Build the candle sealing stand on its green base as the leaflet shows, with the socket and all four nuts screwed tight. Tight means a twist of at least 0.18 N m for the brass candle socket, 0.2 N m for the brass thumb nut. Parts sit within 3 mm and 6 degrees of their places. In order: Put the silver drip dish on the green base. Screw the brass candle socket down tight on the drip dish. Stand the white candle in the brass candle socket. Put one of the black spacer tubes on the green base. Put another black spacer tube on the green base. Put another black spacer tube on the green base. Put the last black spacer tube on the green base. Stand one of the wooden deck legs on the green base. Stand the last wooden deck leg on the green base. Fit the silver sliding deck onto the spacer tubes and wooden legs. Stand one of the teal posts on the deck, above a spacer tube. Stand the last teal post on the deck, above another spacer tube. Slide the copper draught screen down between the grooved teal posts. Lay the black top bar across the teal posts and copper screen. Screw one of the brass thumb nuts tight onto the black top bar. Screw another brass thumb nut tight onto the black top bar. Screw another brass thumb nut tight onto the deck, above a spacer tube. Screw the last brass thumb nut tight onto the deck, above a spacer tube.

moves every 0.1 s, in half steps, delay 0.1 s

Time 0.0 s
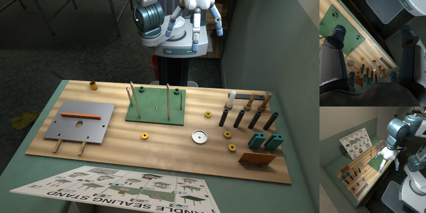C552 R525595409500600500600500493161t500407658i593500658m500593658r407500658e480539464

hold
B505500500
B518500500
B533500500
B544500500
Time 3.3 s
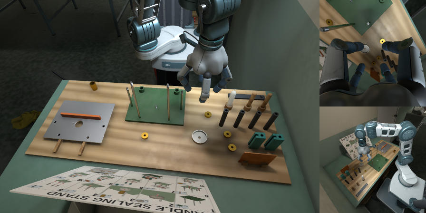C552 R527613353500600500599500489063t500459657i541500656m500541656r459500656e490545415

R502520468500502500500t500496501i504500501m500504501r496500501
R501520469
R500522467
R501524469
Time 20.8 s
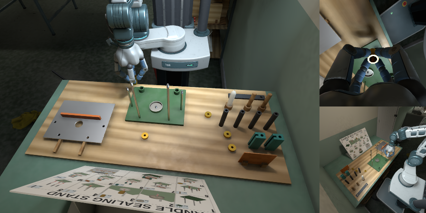C552 R468635394499600500599501513022t500480656i521500657m500521658r480500657e466539457

R576484420
R563490413
R553512417e521516414
R543536429
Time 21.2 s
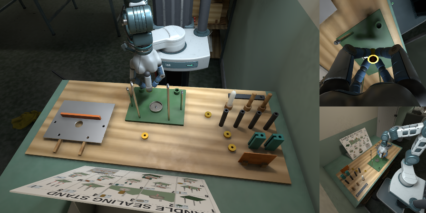C552 R482632380500600501599500513022t500480656i521500657m500521658r480500657e469539445

R525546460
R512542481
R503526497
R499510501t500512495i476501487m501475486r523501488
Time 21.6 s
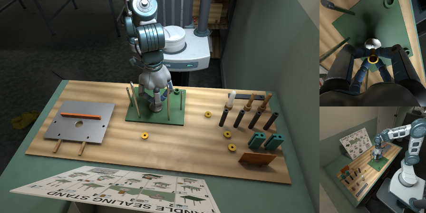C552 R488641370500600501599500513022t500480656i521500657m500521658r480500657e473542432

Ri476501487m501475486r523501488
Ri476501487m501475486r523501488
Ri476501487m501475486r523501487
R499500501i476501487m501475486r523501487
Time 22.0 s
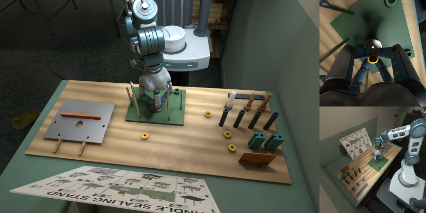C552 R488642370500600500599500513022t500480657i521500657m500521658r480500658e473543431

R496502504i476501487m501475486r523501487
R493504507i476501487m501475486r523501487
R490506507i476501487m501475486r523502487
R493506504i476502487m501475486r523502487
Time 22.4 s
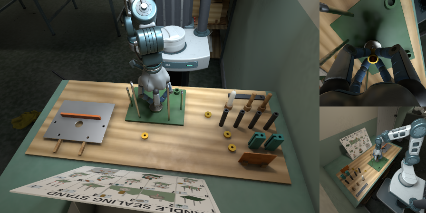C552 R487643371500600500599500513022t500480657i521500657m500521658r480500658e472543432

R494508503i476502487m501475486r523502487
R497510503i476502487m501475486r523502487
R499510501i476502487m501475486r523502487
R500510500i476502487m501475486r523502487
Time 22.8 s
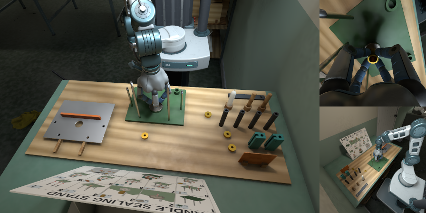C552 R486645371500600500599500513022t500480657i521500657m500521658r480500658e472543432

R500510500i476502487m501475486r523502487
R500512500i476502487m501475486r523502487
R500512500i476502487m501475486r523502487
R500508500i476502487m501475486r523502487
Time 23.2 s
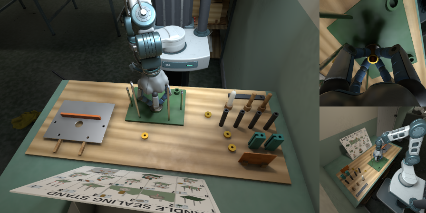C552 R486647371500600500599500513022t500480657i521500657m500521658r480500657e472543430

R500500500i477502487m501475486r523502487
Ri477502487m501475486r523502487
Ri476502487m501475486r523502487
Ri477502487m501475486r523502487
Ri477502487m501475486r523502487
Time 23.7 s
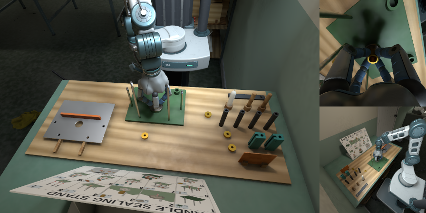C552 R486647371500600500599500513024t500478657i522500658m500522658r479500658e472543430

Ri477502487m501475486r523502487
Rt500509496i482501491m501481490r517501491
Rt500503498i494501497m500493497r506501497
Rt500499500i501500500m500501500r499500500
Rt500497500i503500500m500503500r497500500
Rt500496500i504500500m500504500r496500500
hold
Rm500503500r497500500
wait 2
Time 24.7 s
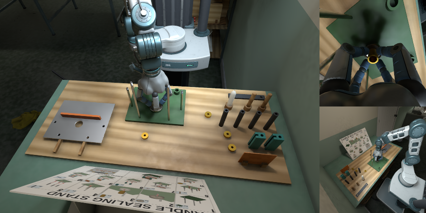C552 R486647371500600500599500513032t500475657i526500658m500526658r475500658e472543430

hold
R486502500
R475504494t500499501
R484504480
R501504466m500496498
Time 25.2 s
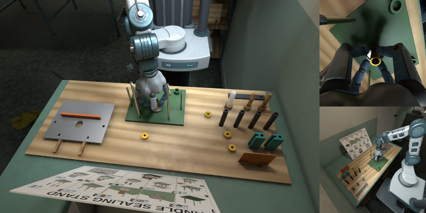C552 R484647370500600500599500513039t500474657i526500658m500532659r474500658e472543430

R525502474m500492497
R543500493
R549500517i491500498m500498500
R534502534i487500497
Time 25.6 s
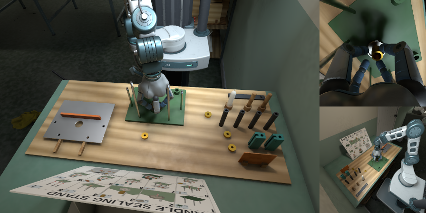C552 R490648368500600500599500513034t500473658i533500659m500525657r474500658e474544427

R503500547t500501499i489500496
R481502553t500507498i495500498
R468502530t500510497i501500500
R453502506t500508497i503500501
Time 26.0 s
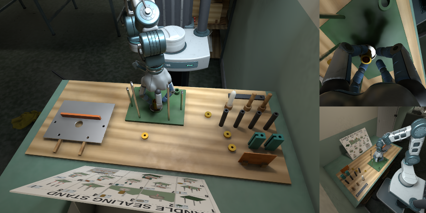C552 R488647375500600499599500514034t500473658i523500656m500526658r467500660e472542434

R451502483r508500497
R468502467t500499501r511500497
R497500453r509500497
R516502450t500497501m500491497r503500499
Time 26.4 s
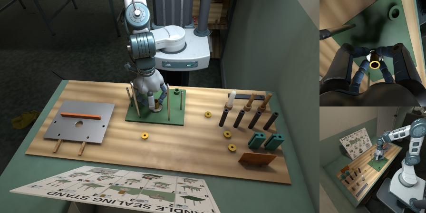C552 R483647370501600500599499514043t500475657i526500657m500536660r475500657e471543429

R533504471m500487496r499500500
R548500496m500489496
R552500517i493500498m500493497
R534502534i488500497m500499500
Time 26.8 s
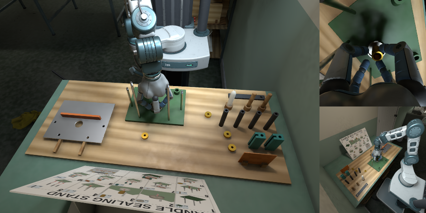C552 R490648368500600500599500513031t500473658i533500659m500523656r475500657e474544427

R504500545i489500497m500503501
R483502552t500507498i495500498
R469502532t500510497i501500500
R455500507t500508498
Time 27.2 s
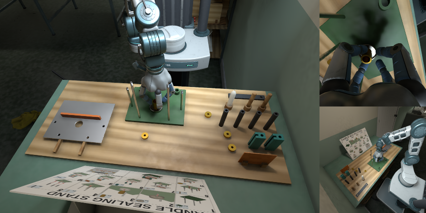C552 R489648375500600499599500514035t500471658i523500656m500525657r469500659e473542432

R450502484r507500498
R466504466t500499500r511500497
R496502455t500498501r509500498
R516502450m500491498r503500499
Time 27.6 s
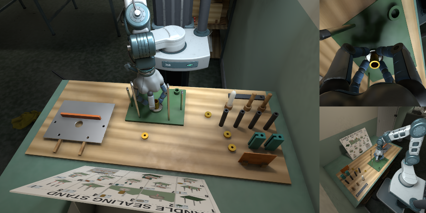C552 R482647372501600500599499514042t500476657i526500657m500536660r474500657e471543431

R533502471m500487497r499500500
R548498496t500499500m500489497
R552500517i493500499m500493498
R536502532i489500498m500499500
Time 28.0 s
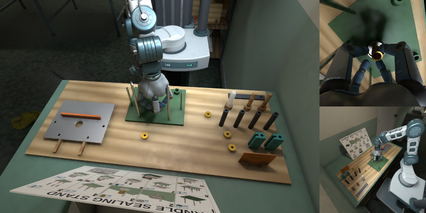C552 R490648368500600500599500513032t500473658i533500659m500523657r474500657e474543427

R504500545i490500497m500503501
R483502552t500507498i496500498
R469502532t500510497i500500499
R453502506t500509497i502500500
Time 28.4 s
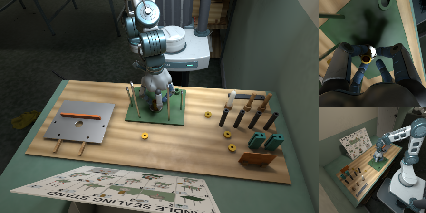C552 R489648375500600499599500514036t500471658i524500657m500525657r469500658e473542432

R451502483t500504499i502500501r508500498e486510494
R466502466t500499501r511500498
R496500455t500497501r509500498
R516502450m500490497r502500499
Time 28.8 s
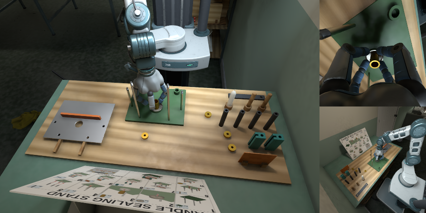C552 R483647370501600500599499514043t500475657i526500658m500537660r475500657e471544429

R535502470m500486496r499500500
R547500497m500489496
R550500518i492500498m500495499
R533502532i488500496m500501500
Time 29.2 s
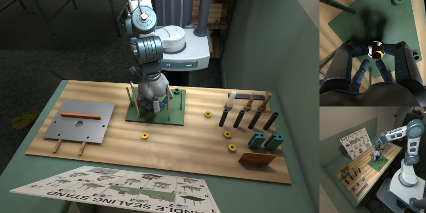C552 R488648368500600501599500513031t500474657i535500660m500523656r475500657e474544426

R502500540i489500496m500503501r499500500
R482502539t500507498m500503501
R480502511t500509498i500500501m500502501
R482500484t500507498i503500501
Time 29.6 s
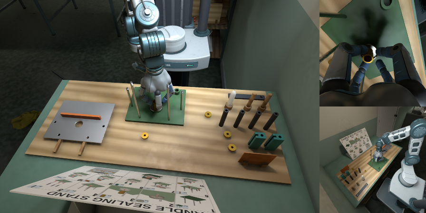C552 R488648373500600500599500513034t500472658i523500656m500525657r472500658e473543432

R488500481t500505498
Rt500501500
Rt500498500
Rt500497501
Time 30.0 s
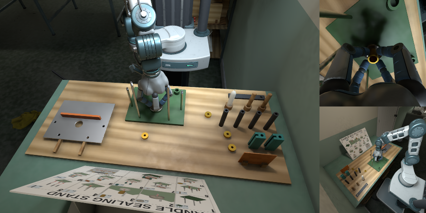C552 R486648371500600500599500513031t500476657i526500657m500526658r473500657e473543430

hold
R492500500
R480500499
R481500488
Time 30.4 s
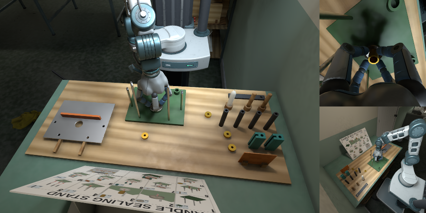C552 R485648371500600500599500513036t500474657i526500657m500528658r473500657e472543430

R492500471
R512502469m500494498
R535500481m500493497
R545500504i494500499m500495498
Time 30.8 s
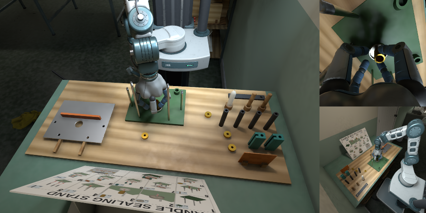C552 R486648367500600501599500513034t500474657i535500659m500527657r473500657e473544426

R543500525i489500498m500499500
R519500540i488500497
R493502551i491500497
R475502543t500509497i499500499m500501500
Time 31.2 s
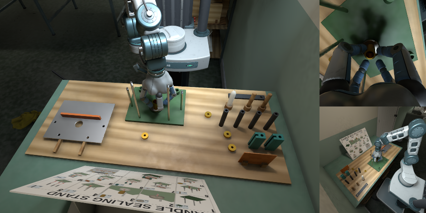C552 R490648372500600500599500513040t500466659i525500657m500526657r473500657e474543430

R461500517t500509497i502500500
R451502494t500506498i503500501r506500499
R457502475t500501500r511500497
R483502458t500498501r512500497
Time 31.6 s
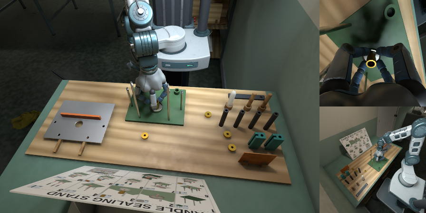C552 R482648374501600501599499514036t500476656i525500657m500531659r471500658e471542432

R509500448m500494499
R527504458m500488497r501500500
R542502483m500487496r498500500
R551500507m500491497r497500501
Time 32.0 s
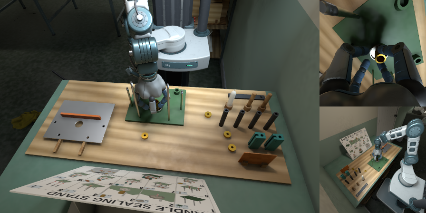C552 R484648367500600501599500513035t500474657i532500659m500528658r476500657e473544427

R546502525i491500497m500497499
R520500539i488500497m500502501
R493500551i492500497
R475502546t500509497i498500500m500503501
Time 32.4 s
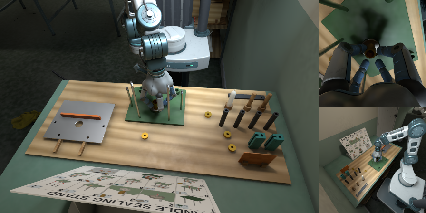C552 R490648372500600499599500513039t500466660i525500657m500524657r474500658e474543429

R458500520t500510497i502500501
R453502494r505500498
R465502475t500501500r511500497
R495500472t500498501i501500500r512500496
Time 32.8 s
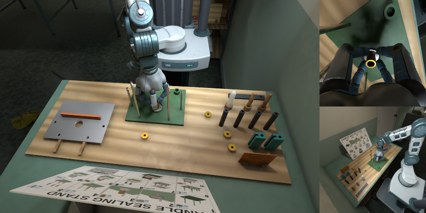C552 R483648374501600501599499514034t500477657i526500658m500529658r470500659e471542432

R518500478499502501500r509500497
R523500487m500494499
R516500499t500499500m500494498r499500500
Rm500498499r497500501
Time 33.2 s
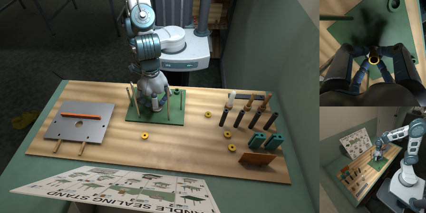C552 R486648371500600500599500513033t500474658i526500657m500526658r477500656e473542430

hold
Rr498500501
Rt500505500i495500500m500496501r504500501
hold
Rt500505500i495500500m500496500r505500500
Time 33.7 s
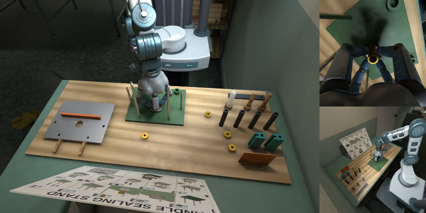C552 R486648371500600500599500513027t500478658i523500658m500524658r477500658e473542430

Rt500505500i495500500m500499500r506500500
Rt500505498i492500497m500491496r509500496
Rt500515491i476500486m500474486r525500486
Rt500524484i463500474m500461474r538500473
Rt500527483i460500470m500458470r541500469
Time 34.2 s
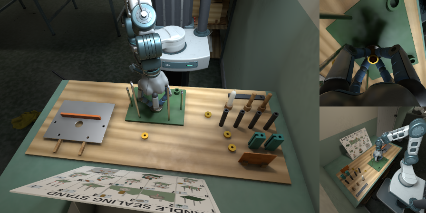C552 R486648371500600500599500513021t500481656i520500657m500521657r480500657e473542430

Rt500525484
Rr540500470
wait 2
R500498500500516500500e497506503
R500498500500530500500
R501498501499536501500
